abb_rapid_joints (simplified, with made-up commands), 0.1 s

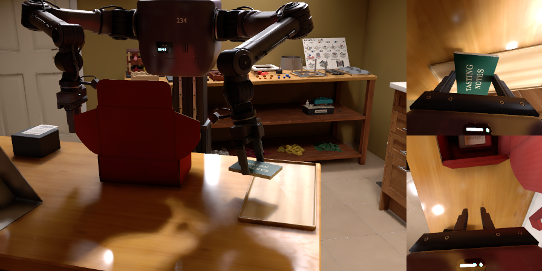R joints 104 51 -109 107 -79 6 53, 463 -235 1050, 0 0 -100, 100 3 0, 29. L joints 100 45 -118 87 -74 -5 21, 543 337 1000, 9 23 -97, -94 33 -1, 84. Torso joints 842. Base. Camera 1645 437 1445, -93 -20 -31, -21 98 0
T_ROB_R: MoveAbsJ [103.5,51.0,-108.9,106.8,-79.4,5.5,53.0], v10, fine, tool0;
T_ROB_R: g_MoveTo 29.1;
T_ROB_L: MoveAbsJ [100.3,45.4,-118.0,86.5,-74.4,-5.1,21.3], v10, fine, tool0;
T_ROB_L: g_MoveTo 84.3;
Set_torso [842.2];
Set_base [0.0,0.0,0.0];

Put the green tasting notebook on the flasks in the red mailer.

T_ROB_L: MoveAbsJ [103.5,50.1,-117.4,102.3,-76.8,-8.1,22.6], v800, fine, tool0;
T_ROB_L: g_MoveTo 78.5;
Set_base [-0.1,0.0,0.0];
